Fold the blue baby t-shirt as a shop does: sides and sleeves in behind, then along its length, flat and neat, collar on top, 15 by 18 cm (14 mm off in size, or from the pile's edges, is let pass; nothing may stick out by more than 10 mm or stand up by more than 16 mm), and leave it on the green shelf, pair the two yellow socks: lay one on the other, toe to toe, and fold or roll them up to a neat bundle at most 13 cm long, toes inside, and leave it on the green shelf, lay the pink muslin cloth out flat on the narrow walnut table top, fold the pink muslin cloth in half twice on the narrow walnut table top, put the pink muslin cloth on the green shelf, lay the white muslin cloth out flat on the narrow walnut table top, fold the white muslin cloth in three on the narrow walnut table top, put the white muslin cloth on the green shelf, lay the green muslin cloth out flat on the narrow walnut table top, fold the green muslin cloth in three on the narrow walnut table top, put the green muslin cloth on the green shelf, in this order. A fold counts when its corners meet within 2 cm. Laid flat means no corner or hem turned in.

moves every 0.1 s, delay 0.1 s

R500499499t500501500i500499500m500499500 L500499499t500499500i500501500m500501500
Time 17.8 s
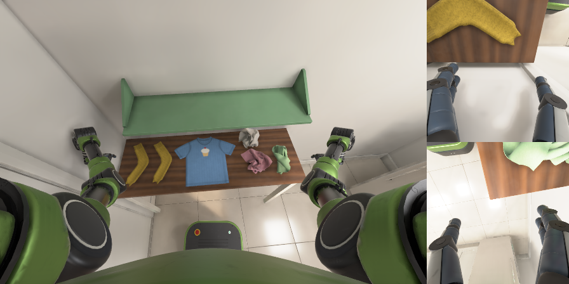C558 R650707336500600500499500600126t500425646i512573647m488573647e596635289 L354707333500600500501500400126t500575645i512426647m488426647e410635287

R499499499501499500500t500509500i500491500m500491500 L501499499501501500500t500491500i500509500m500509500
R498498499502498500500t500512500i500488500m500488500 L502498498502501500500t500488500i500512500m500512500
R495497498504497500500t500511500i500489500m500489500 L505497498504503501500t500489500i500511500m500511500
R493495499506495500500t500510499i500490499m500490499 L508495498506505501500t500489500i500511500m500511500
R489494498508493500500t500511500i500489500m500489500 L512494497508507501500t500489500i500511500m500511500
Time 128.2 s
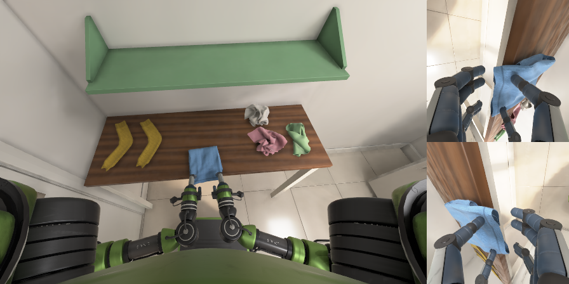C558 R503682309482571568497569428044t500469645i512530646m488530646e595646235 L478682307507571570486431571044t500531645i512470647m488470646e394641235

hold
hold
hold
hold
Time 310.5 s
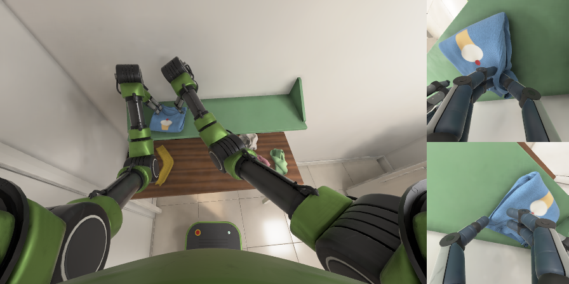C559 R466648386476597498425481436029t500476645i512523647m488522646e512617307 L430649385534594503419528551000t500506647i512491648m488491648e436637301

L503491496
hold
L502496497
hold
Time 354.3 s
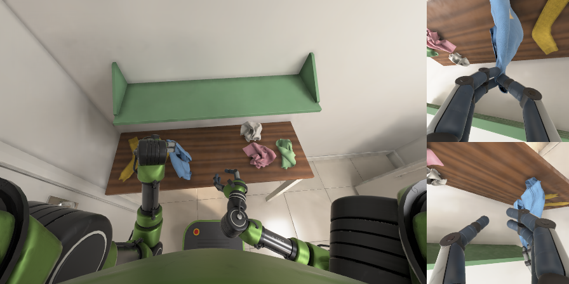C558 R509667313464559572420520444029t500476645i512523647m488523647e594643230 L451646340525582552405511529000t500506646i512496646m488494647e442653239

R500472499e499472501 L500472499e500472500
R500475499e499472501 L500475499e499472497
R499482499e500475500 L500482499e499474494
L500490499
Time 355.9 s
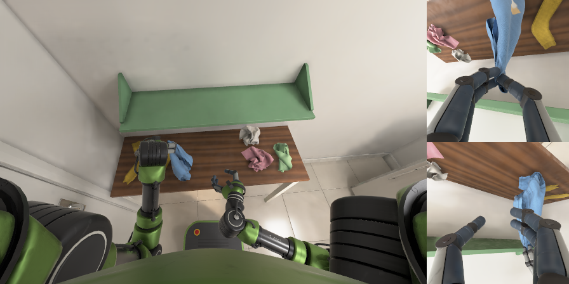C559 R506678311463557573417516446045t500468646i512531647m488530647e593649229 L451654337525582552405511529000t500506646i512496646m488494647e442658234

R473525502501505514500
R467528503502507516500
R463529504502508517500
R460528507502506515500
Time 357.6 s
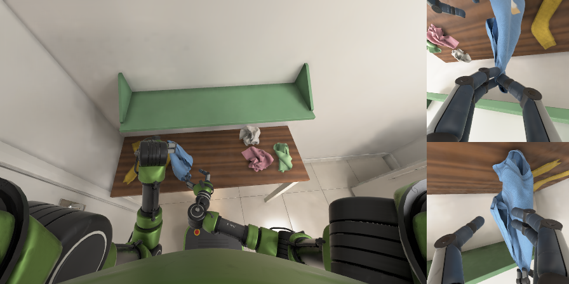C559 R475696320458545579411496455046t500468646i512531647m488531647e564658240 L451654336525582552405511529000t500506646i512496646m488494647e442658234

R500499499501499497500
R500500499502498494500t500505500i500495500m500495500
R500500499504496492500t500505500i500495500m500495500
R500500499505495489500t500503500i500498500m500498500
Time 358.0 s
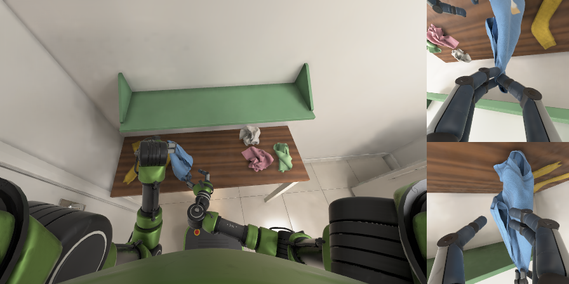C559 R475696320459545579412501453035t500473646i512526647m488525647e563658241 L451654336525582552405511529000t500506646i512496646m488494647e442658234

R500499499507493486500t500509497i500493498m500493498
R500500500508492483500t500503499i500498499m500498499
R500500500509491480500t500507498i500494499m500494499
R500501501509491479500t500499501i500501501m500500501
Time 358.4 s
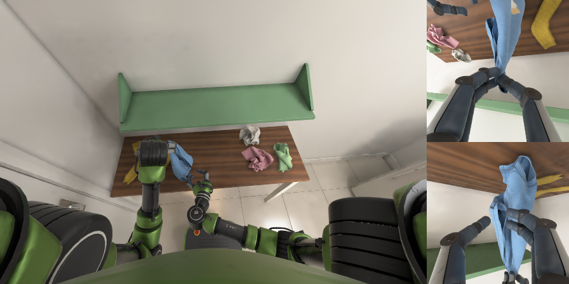C559 R475696320460546579419523446023t500480644i512521645m488520646e563658241 L451654336525582552405511529000t500506646i512496646m488494647e442658234

R500501501510491479500t500503500i500497500m500497500
R500501501510491479500t500496502i500502501m500503501
R499501502510490479500
R499501502509490479500t500496501
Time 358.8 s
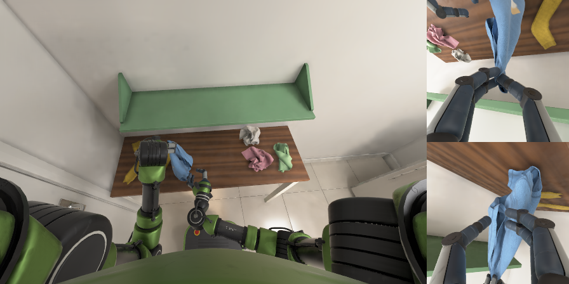C559 R475697321463547580431544442026t500478645i512521646m488521646e563658241 L451654336525582552405511529000t500506646i512496646m488494647e442658234

R500502502509490479500
R500502502510490479500
R499502502510490479500
R499502503510490479500
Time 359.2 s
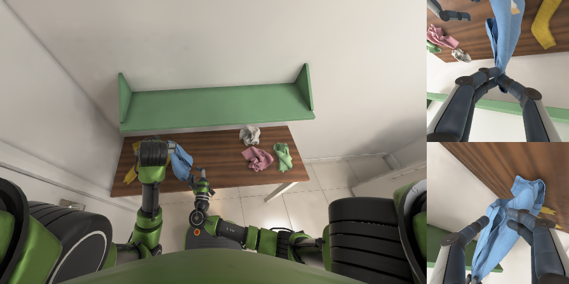C559 R475698322465547581450564441029t500476645i512522647m488522647e564658241 L451654336525582552405511529000t500506646i512496646m488494647e442658234

R499503503510491479500
R499503503510491479500
R499502503510490479500
R498502504509490479500
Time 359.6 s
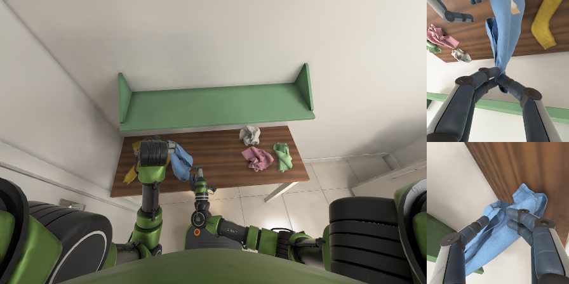C559 R474699323467546583473579445029t500476645i512522647m488522647e564658240 L451654336525582552405511529000t500506646i512496646m488494647e442658234

R498503504509490479500
R497504504509490479500
R496504505510490479500
R495505506510490479500
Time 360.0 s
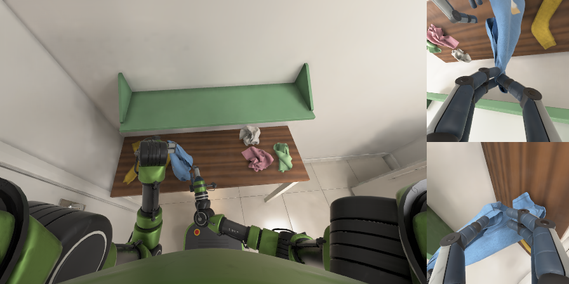C559 R473700325469545584498588452029t500476645i512522647m488522647e564658240 L451654336525582552405511529000t500506646i512496646m488494647e442658234

R493505507510490480500
R492506507509491481500
R492505506508492482500
R493504506507493485500
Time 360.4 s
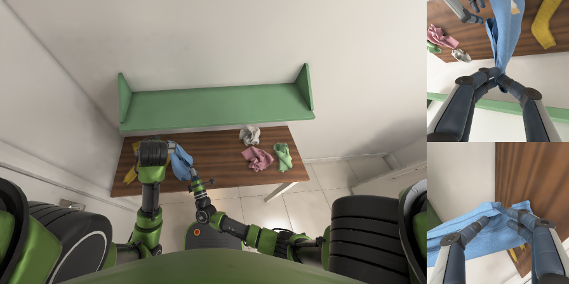C559 R471702327470543585522590462029t500476645i512522647m488522647e562658240 L451654336525582552405511529000t500506646i512496646m488494647e442658234

R495504505506494487500
R496503503504495491500
R497502502503497493500
hold
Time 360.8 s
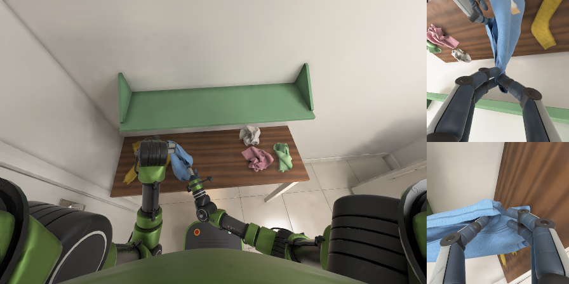C559 R469703329470542586535588469029t500476645i512522647m488522647e561658240 L451654336525582552405511529000t500506646i512496646m488494647e442658234

R499500500501499498500
hold
hold
hold
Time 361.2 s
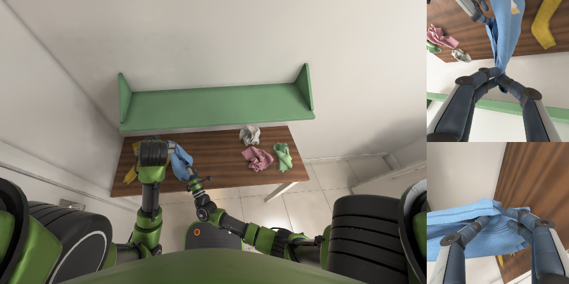C559 R469703329470542586536588470029t500476645i512522647m488522647e561658240 L451654336525582552405511529000t500506646i512496646m488494647e442658234

hold
hold
R501499498
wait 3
R500499500
R499500501
R498502503
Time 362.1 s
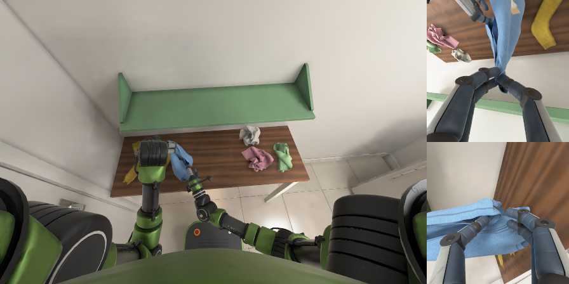C559 R469703329470542586536588470029t500476645i512522647m488522647e561658240 L451654336525582552405511529000t500506646i512496646m488494647e442658234

R497503505
R496504507
R496505510
R496506511
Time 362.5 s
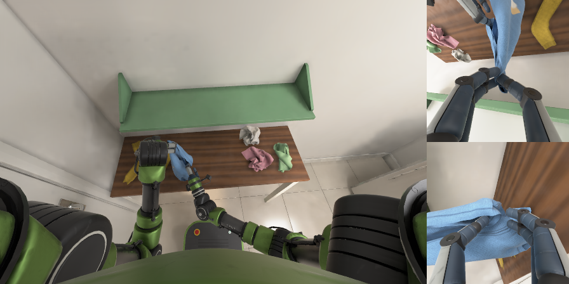C559 R468704331470542586536588470029t500476645i512522647m488522647e559658241 L451654336525582552405511529000t500506646i512496646m488494647e442658234

R497506512
R497504511
R498503509
R499502507
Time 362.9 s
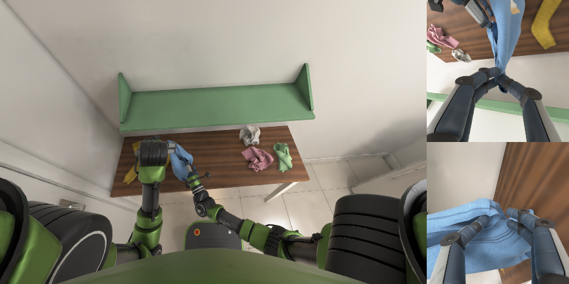C559 R467706335471542586536588470029t500476645i512522647m488522647e555658243 L451654336525582552405511529000t500506646i512496646m488494647e442658234

R499501504
hold
R500500501
hold
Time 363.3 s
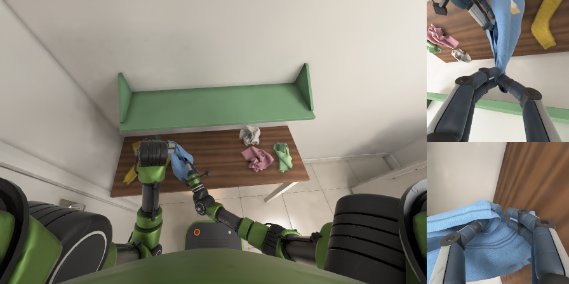C559 R466706336470542586536588470029t500476645i512522647m488522647e554658244 L451654336525582552405511529000t500506646i512496646m488494647e442658234

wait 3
Rt500503500i500497500m500497500
Rt500505500i500495500m500495500
hold
Rt500505500i500495500m500495500
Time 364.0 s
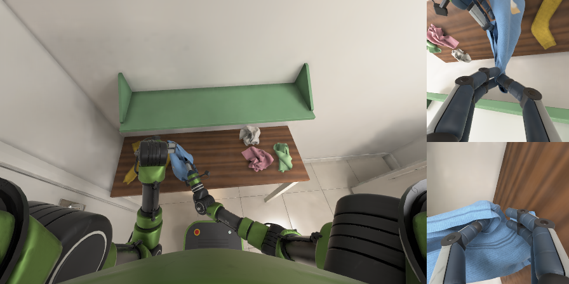C559 R466706337470542586536588470023t500479645i512519647m488520647e554658244 L451654336525582552405511529000t500506646i512496646m488494647e442658234

Rt500505500i500495500m500495500
Rt500505500i500495500m500495500
Rt500505500i500495500m500495500
Rt500505500i500495500m500495500
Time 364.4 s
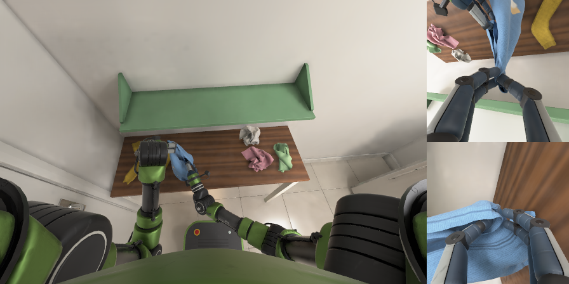C559 R466706337470542586536588470011t500486645i512513647m488514647e554658244 L451654336525582552405511529000t500506646i512496646m488494647e442658234

Rt500505500i500495500m500495500
Rt500505500i500495500m500495500
Rt500505500i500495500m500495500
Rt500505500i500495500m500495500
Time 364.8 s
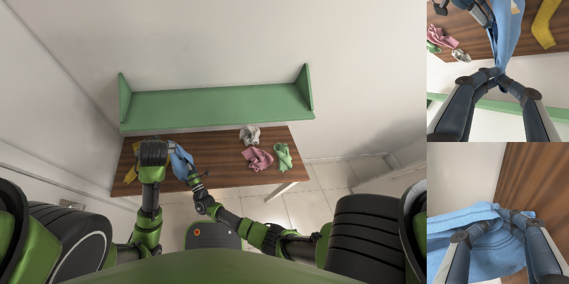C559 R466706337470542586536588470001t500491646i512509647m488509647e554658244 L451654336525582552405511529000t500506646i512496646m488494647e442658234

Rt500505500i500495500m500494500
Rt500505500i500494500m500494500
Rt500504499i500496499m500496499
Rt500511495i500491496m500491496
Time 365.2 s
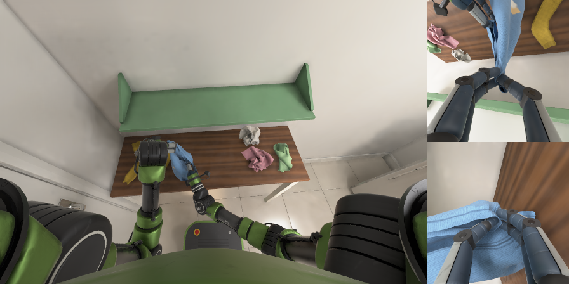C559 R466706337470542586536588470000t500493647i512506648m488506648e554658244 L451654336525582552405511529000t500506646i512496646m488494647e442658234

Rt500520489i500484492m500484492
Rt500526484i500479488m500479488
Ri500479489m500479489
hold
hold
hold
hold
Rm500481490
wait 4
R503498498 L501500499501501501500
R506496498499501501500 L501500499502501501500
R512494498498502503500 L501502498504502503500
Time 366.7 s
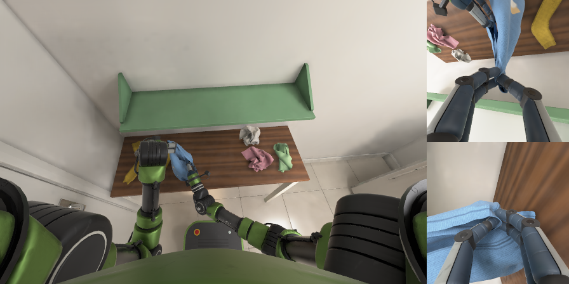C559 R467706337471542586536588469000t500495646i512504647m488504647e555658243 L451654337525582552405510530000t500506646i512496646m488494647e442658234

R517492497497503504500 L502503498506503505500
R523489496496503505500 L503504497509505507500
R528486495495504506500 L504505497511506508500
R532482495495505508500 L504506496513507510500
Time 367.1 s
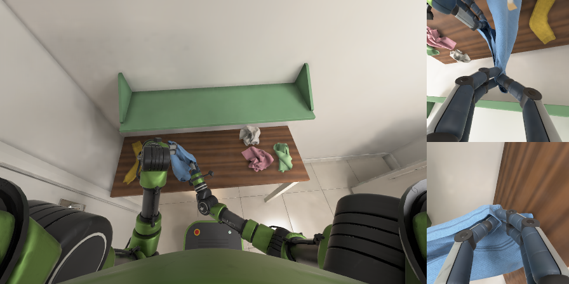C559 R473703336471544585531588464000t500495646i512504647m488504647e561658239 L452655336522579557406501534000t500506646i512496646m488494647e440657227

R535479494494506509500 L504506496514508511500
R536477494494507509500 L505506496515509511500
R536475493493507509500 L505505495515509512500
R535474493494507509500 L506504495514509513500
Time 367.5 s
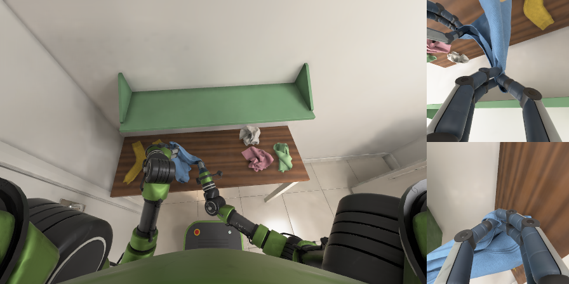C559 R484697334472548583520588456000t500495646i512504647m488504647e569656233 L453657336518572567410484541000t500506646i512496646m488494647e435654215

R534473493495507508500 L506502494513509514500
R532472492497506508500 L507500493512509515500
R532470492498507507500t500524486 L507499491511509516500
R531469492499507507500 L508499489510509516500
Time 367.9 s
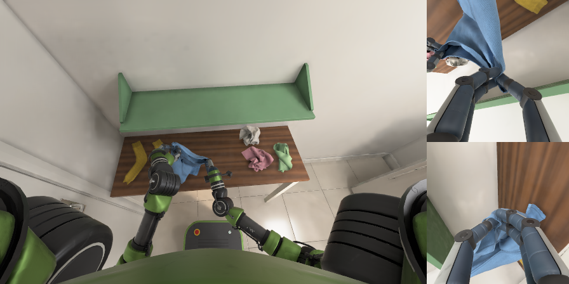C559 R496687332474549583507587451000t500495646i512504647m488503647e577654226 L455657334513564575420462547000t500505646i512496646m488494647e429650208

R530467492499507507500 L508499487510509517500
R529467492499507508500 L508499485510509517500
R528466491499507508500 L508499483510509517500
R527466489498507508500 L508499481509508517500
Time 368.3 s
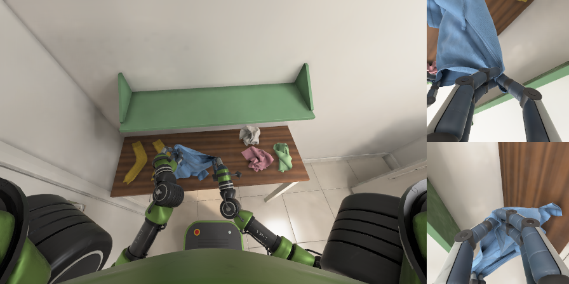C559 R504678330476549584498586449000t500495646i512504647m488503647e583651220 L457657330510559580432445549000t500505646i512496646m488494647e420646204

R525466488498507507500 L508498480509508516500
R522467485499506506500 L508497478509508516500
R520468482500505505500 L508496475508508516500
R518469477501505504500 L509495470507507515500
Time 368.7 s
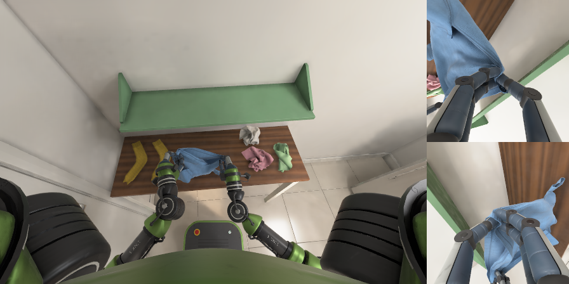C559 R512667326478548585488585448000t500495646i512504647m488503647e589647216 L459656324507553585447430548000t500505645i512496646m488494647e408641203

R517469472502504504500 L509493466507506515500
R515471468502504503500 L509491463507506513500
R513473467502503502500 L508491463506505512500
R510478470502503502500 L507492467505504510500
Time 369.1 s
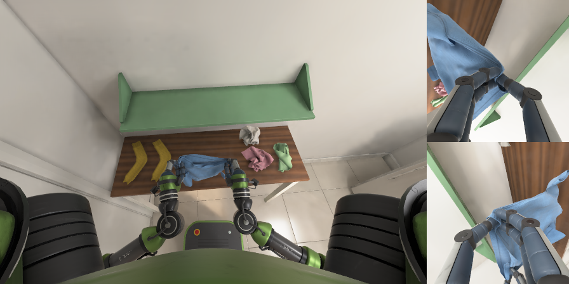C559 R517657316480546586483585451000t500495646i512504647m488503647e601642220 L462654312505548588462420546000t500505645i512496646m488494647e390636216

R508482474 L505493471504503509500
R506487480501502501500 L504495478503502507500
R504490486 L503496483502501505500
R502494491
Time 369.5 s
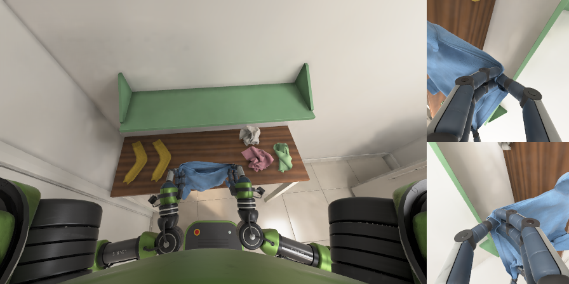C559 R519652309481545587481586452000t500495646i512504647m488503647e609639229 L464652304504544590471415543000t500505645i512496646m488495647e382635235

L501499494500500502500
hold
hold
hold
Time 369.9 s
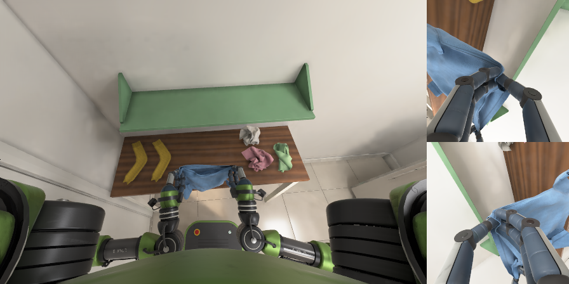C559 R519652308481545587481586452000t500495646i512504647m488503647e610639231 L464651303503544590472414543000t500505645i512496646m488495647e382635239

hold
hold
R501500500500500501500
L501500500
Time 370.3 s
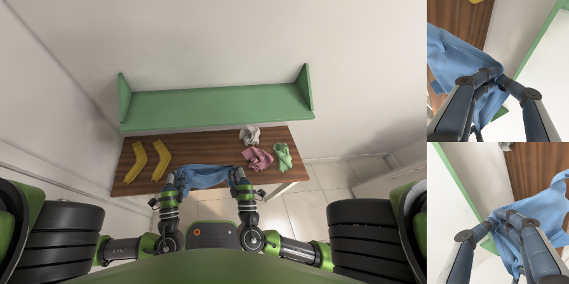C559 R519652308481545587481586452000t500495646i512504647m488503647e610639231 L464652303503544590472414543000t500505645i512496646m488495647e382635239

hold
hold
hold
hold
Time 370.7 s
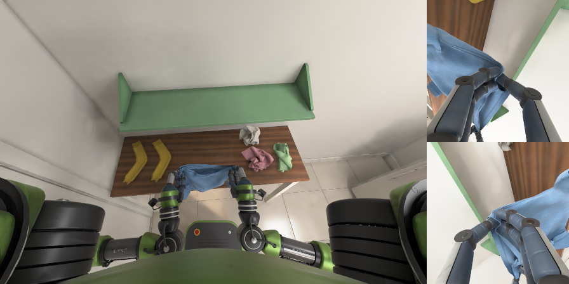C559 R519652308481545587480585452000t500495646i512504647m488503647e610639230 L464652303503544590472414543000t500505645i512496646m488495647e382635238

R501502498499500500500 L500502498499500500500
R501506496497500499500 L499506496497500500500
R503511493494500499500 L498512493494501500500
R504517491492500499500 L497518491492501500500
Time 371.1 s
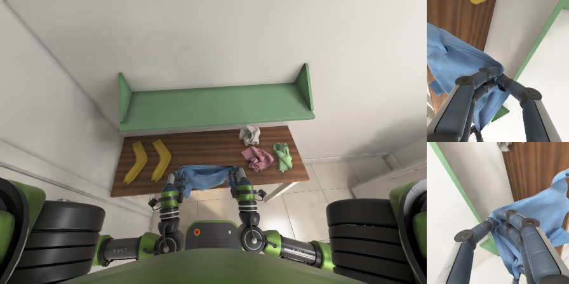C559 R520653307481547586481584450000t500495646i512504647m488503647e611638231 L464653302503547588472416546000t500505645i512496646m488495647e382635240

R505525489489499499500 L496525489488501499500
R506532489486499499500 L496531488486501499500
R506539490484499498500 L496538489484501499500
R505544491484499498500 L496544491484501499500
